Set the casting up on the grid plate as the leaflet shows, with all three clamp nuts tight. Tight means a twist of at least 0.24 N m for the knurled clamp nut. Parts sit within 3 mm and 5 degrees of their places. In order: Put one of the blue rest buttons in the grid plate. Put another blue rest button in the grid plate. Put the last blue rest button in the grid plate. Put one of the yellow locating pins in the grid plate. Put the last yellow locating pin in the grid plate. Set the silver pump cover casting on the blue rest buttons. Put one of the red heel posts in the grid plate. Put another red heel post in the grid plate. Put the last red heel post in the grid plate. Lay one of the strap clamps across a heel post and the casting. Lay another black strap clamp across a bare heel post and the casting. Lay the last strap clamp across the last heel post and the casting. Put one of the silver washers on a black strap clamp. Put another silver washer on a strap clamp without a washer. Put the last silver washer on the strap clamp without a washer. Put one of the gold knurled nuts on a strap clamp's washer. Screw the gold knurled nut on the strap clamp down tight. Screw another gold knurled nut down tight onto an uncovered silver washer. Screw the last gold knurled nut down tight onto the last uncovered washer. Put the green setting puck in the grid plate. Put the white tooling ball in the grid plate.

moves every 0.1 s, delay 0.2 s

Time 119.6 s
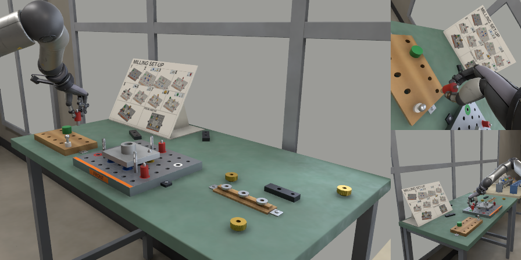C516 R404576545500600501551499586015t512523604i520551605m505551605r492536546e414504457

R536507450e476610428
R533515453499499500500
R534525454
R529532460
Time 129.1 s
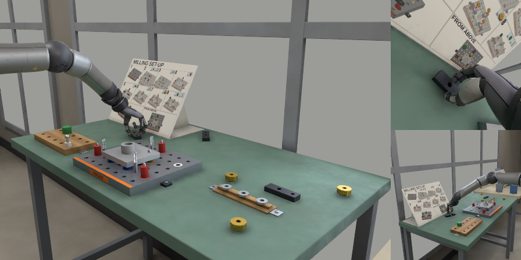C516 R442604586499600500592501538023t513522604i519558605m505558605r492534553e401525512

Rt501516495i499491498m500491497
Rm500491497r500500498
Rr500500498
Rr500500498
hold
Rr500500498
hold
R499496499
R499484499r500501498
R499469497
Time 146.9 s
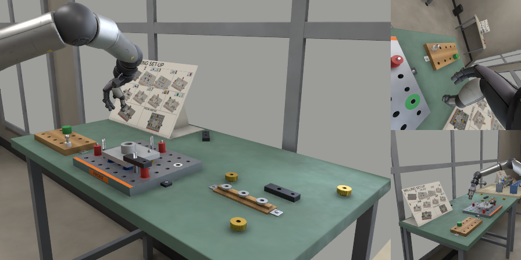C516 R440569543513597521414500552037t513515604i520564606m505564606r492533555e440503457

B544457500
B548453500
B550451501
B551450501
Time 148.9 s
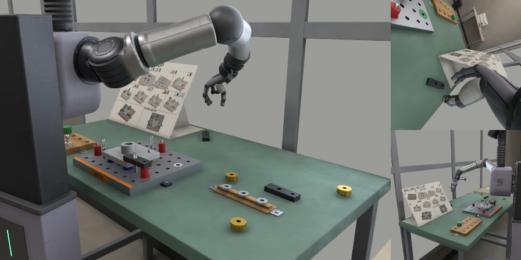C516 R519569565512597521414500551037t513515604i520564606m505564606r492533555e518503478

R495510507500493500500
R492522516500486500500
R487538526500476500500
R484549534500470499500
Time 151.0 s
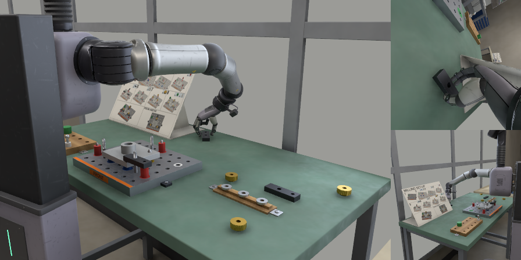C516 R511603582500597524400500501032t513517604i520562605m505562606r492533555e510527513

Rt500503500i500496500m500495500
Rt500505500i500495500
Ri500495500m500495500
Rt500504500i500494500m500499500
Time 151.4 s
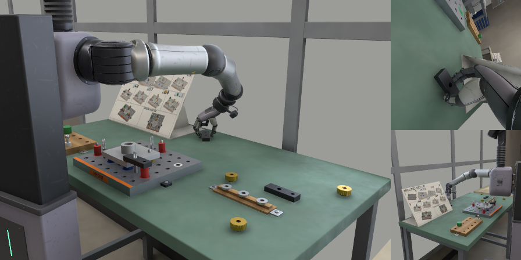C516 R511603582500597524400500501028t513519604i520559605m505559606r492533555e510527513

Ri499498500m500497499
Rt501509498i499495499m500494498r500501499
Rt501515496i499493498m499491497r500500497
Rt501517495i499492497
Rt501518495i499490497m499490497r500500498
Rr500500498
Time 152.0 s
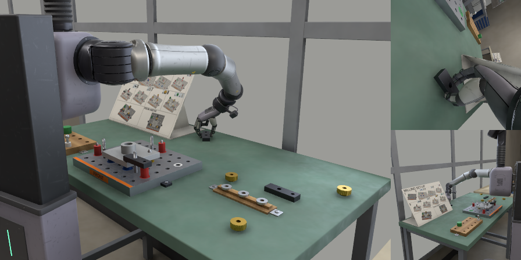C516 R511603582500597524400500501023t513521604i520557605m505557605r492534553e510527513

Rr500500498
Rr500500498
hold
Ri499491498r500501498
hold
R499497500
R499485500r500501498
R498469499
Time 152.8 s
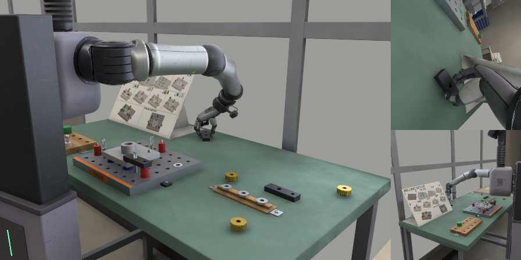C516 R511603582500597524400500501023t512521604i520557605m505557606r492535549e510527513

R496449497500499500500
R491434493500498500500
R482431485500495500500
R472436477500492500500
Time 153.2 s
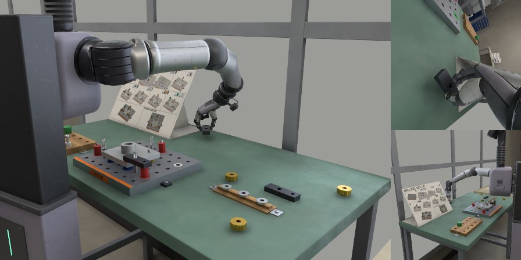C516 R510592581500597524400500501023t512521604i520557606m505557606r492535547e512519509

R458455467500487500500
R447473463500483500500
R440488467500479500500
R439495476500477500500
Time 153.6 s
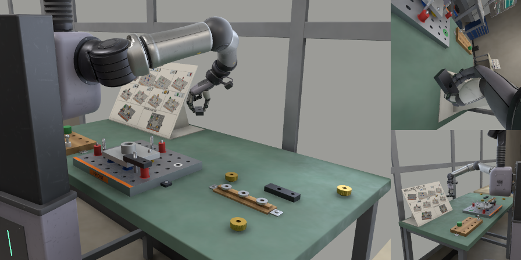C516 R500576573498597525401501489023t512521604i520557606m505557606r492535547e514507500

R448498487499478501500e496498508
R459498495499482501500e495501513
R475499499e496502511
R487499500500494500500
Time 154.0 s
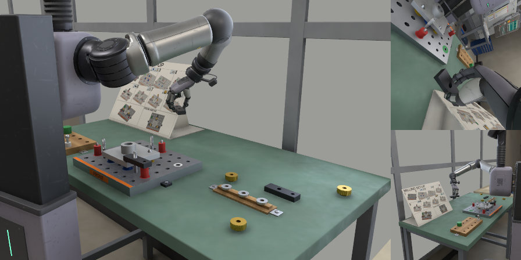C516 R483575567492597523406500467023t512521604i520557606m505557606r492535547e513504500

R494499500
hold
hold
hold
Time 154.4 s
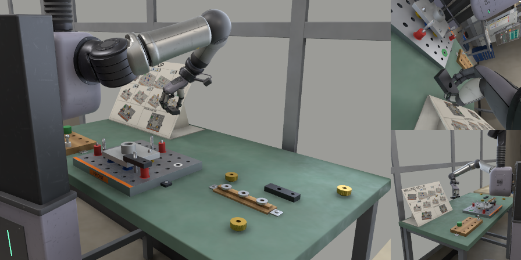C516 R480575568491597523407500462023t512521604i520557606m505557606r492535547e512504502

B497500501
B490498505
B479496510
B468493515
B457491519
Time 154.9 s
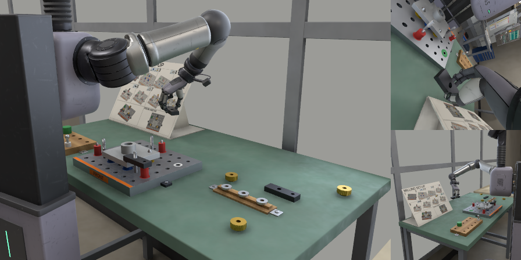C516 R477575566491597522408500461023t512521604i520557606m505557606r492535547e511504499

B449489523
B442488526
B436486529
B432485531
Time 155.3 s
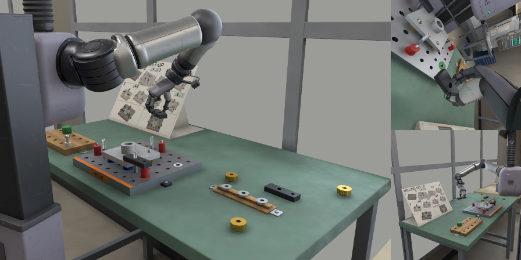C516 R465575550489597522411500455023t512521604i520557606m505557606r492535547e503504486

B431484532
B432485532
B434486531
B439487528
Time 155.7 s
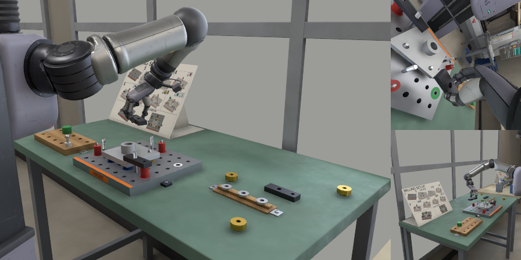C516 R451575527488597521415500447023t512521604i520557606m505557606r492535547e494504468

B445488525
B453490522
B462492518
B473494512
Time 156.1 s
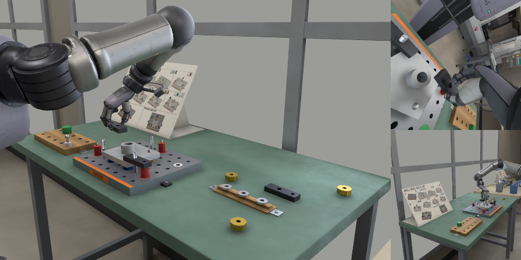C516 R440575507486597520419501441023t512521604i520557606m505557606r492535547e487504451

B484496507
hold
hold
hold
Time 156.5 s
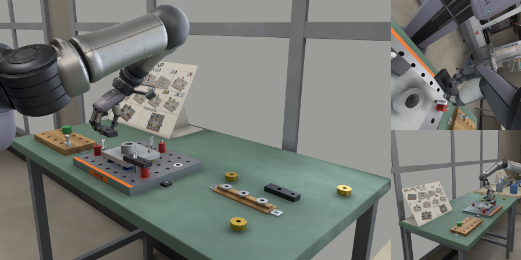C516 R437575500486597520421501439023t512521604i520557606m505557606r492535547e486504446

hold
hold
R494496507500497500500
R489496517500494500500
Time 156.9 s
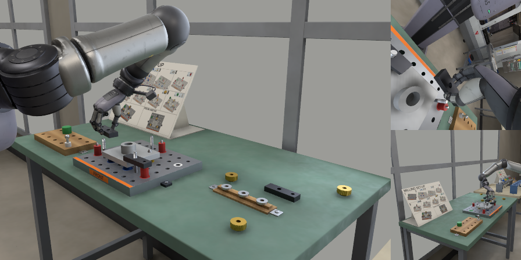C516 R437575501486597520421500439023t512521604i520557606m505557606r492535547e486504446

R482501528500491500500
R478507533500489500500
R481514527500491500500
R487517517
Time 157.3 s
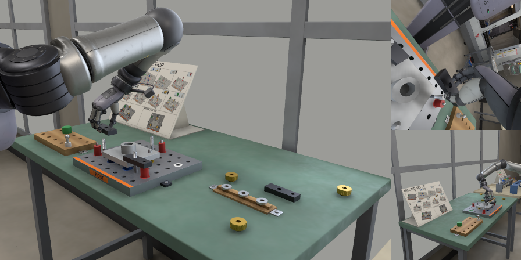C516 R433575508484597518425500433023t512521604i520557606m505557606r492535547e479506453

R493513507
hold
R499502500
hold
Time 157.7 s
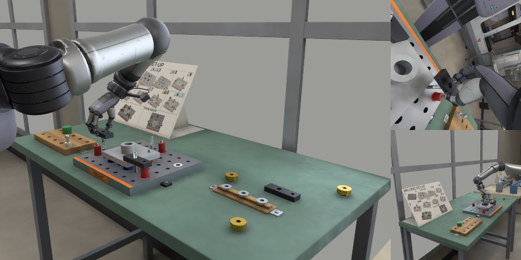C516 R430580512483597517429500430023t512521604i520557606m505557606r492535547e474510459

hold
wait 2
R499500499500499500500
R498502499
R498505499
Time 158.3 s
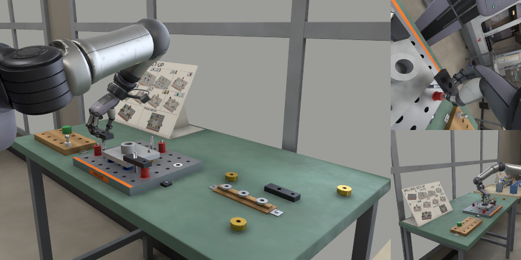C516 R430580512483597517429500430023t512521604i520557606m505557606r492535547e474511459

R498506499
R499506499
R499506499
R499506499t500518495m501491497r500501500
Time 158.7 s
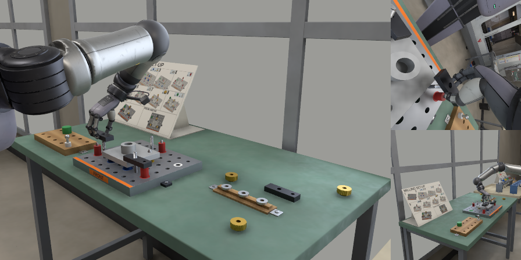C516 R430582512483597517429500429023t512521604i520557606m505557606r492535547e474512459

R499506499
R499506499
R499506499
R499506499
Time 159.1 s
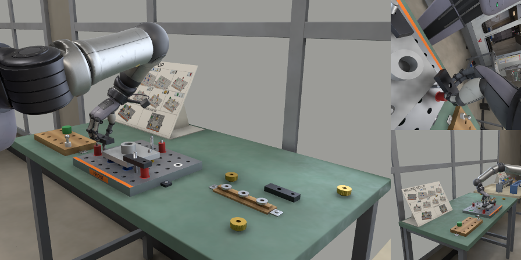C516 R430584512483597517429500429023t512521604i520556605m506557606r492536547e474513460

R499506499
R499507499
R499507499
R499507499
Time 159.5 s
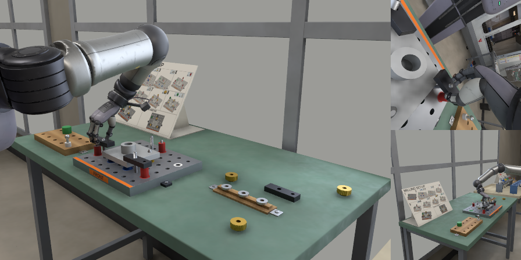C516 R430587512483597517429500429023t511521604i520556605m506557606r492536547e474514460

R499506499t502518495
R499504499
hold
R499500499
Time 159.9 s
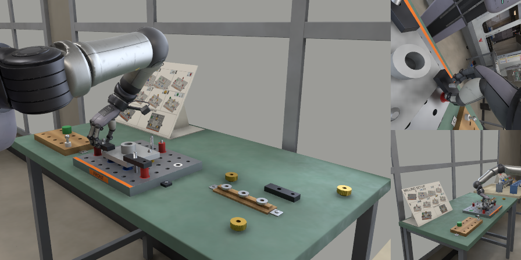C516 R430590512483597517429500429023t512521604i520556605m506557606r492536547e473516461

hold
hold
R499501499t502511498i499495499m499494498
Rt500502500i500499500m500499500
Rt500499500i500501500m500501500
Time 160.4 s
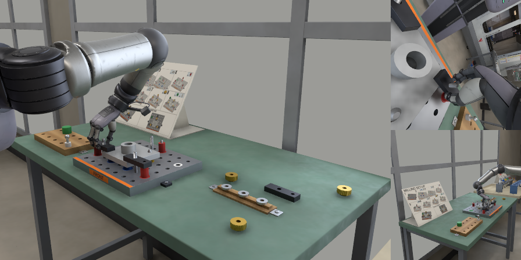C516 R430590512483597517429500429023t512521605i520556605m506557606r492536547e473516461

Rt500498500i500503500m500503500
Rt500497500i500504500m500504500
Rt500495500i500506500m500507500r500499501
Rt501496500m500505500r500499504
